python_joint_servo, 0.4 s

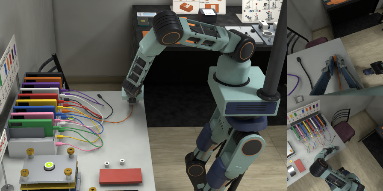R joints -29 64 -31 114 141 -24 144, 423 -189 23, -5 -70 -71, -100 8 0, 12. Torso joints 419. Base. Camera 516 1396 1041, -8 -84 -53, -100 7 4
arm.servo_j([-0.505, 1.114, -0.547, 1.992, 2.455, -0.420, 2.509])
arm.gripper.move(0.012)
torso.move(0.419)
base.move(0.000, 0.000, 0.000)

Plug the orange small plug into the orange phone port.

arm.gripper.move(0.027)
